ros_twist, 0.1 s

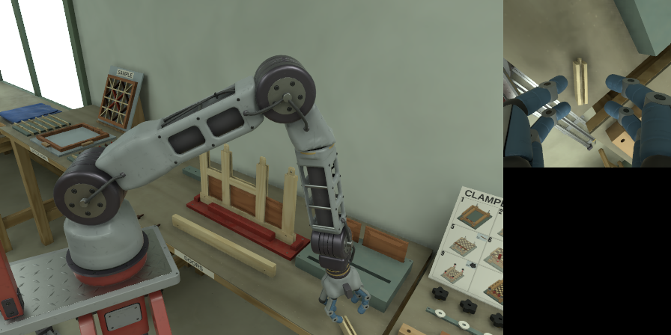R -62 -534 92, -5 -29 -96, -22 -93 29, 44, tips 19 -30 147, 18 30 147, -18 30 147, -18 -30 147. Base. Camera -582 21 872, 79 -41 -45, -45 -89 1

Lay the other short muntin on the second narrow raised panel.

twist: {linear: {x: -0.022, y: -0.001, z: -0.087}, angular: {x: 0.01, y: 0.01, z: -0.03}}
gripper: {position: 0.044}
thumb: {thumb_x: 0.000, thumb_y: 0.000, thumb_z: 0.000}
index: {index_x: 0.000, index_y: 0.000, index_z: 0.000}
middle: {middle_x: 0.000, middle_y: 0.000, middle_z: 0.000}
ring: {ring_x: 0.000, ring_y: 0.000, ring_z: 0.000}
cmd_vel: {linear: {x: 0.000, y: 0.000}, angular: {z: 0.00}}
